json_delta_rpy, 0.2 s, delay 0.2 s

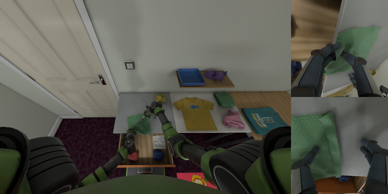R 495 -31 818, 1 -3 -100, 24 -97 3, 107, tips 0 -62 146, 12 61 147, -12 62 147. L 357 109 837, 38 -4 -93, 91 18 36, 0, tips 0 0 144, 12 -5 147, -12 -4 147. Base. Head 0 55. Camera 104 1 1758, 57 0 -82, 0 -100 0

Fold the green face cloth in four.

{"right": {"position": {"x": 0.6, "y": -0.6, "z": -0.1}, "grip": 0.84, "thumb": {"thumb_x": 0.0, "thumb_y": -1.2, "thumb_z": 0.2}}}
